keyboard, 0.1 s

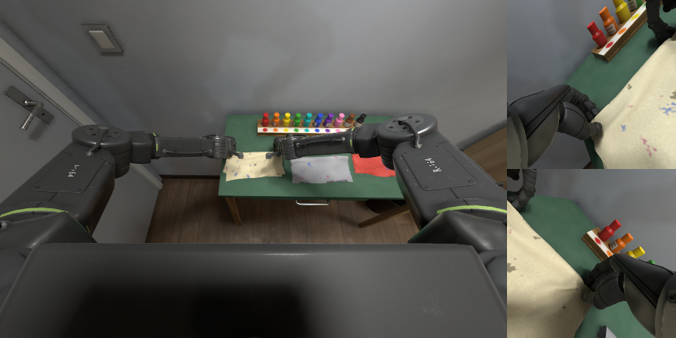R 104 677 438, 0 100 1, -13 -1 99, 12, tips 13 27 104, 20 51 105, 5 51 105, -8 34 54, -18 33 49. L -94 676 439, 0 100 0, -15 0 -99, 11, tips 13 -28 104, 20 -51 106, 6 -52 105, -8 -34 54, -18 -33 49. Base. Head 0 62. Camera 1492, 0 88 47, 100 0 0

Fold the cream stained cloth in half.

R> z2 L> z3
